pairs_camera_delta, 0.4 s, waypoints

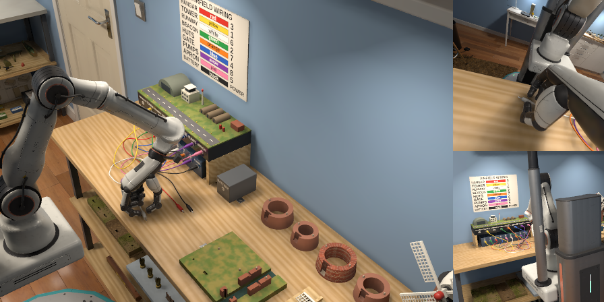R -275 212 1709, 10 93 35, -92 22 -32, 5, tips 25 48 154, 26 85 157, 9 62 105, -14 57 94, -30 55 84. Base. Camera 1181, 0 -81 -59

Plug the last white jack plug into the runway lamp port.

position x=-1 y=+8 z=+6 rotation rx=-0.1 ry=+0.0 rz=+0.0 grip=-4 thumb thumb_x=+0 thumb_y=+5 thumb_z=+1 index index_x=+1 index_y=-8 index_z=+0 middle middle_x=+0 middle_y=+1 middle_z=+0 ring ring_x=+0 ring_y=+0 ring_z=+0 little little_x=+0 little_y=+0 little_z=+0 | base forward=+0 left=+0 turn_left=+0.0
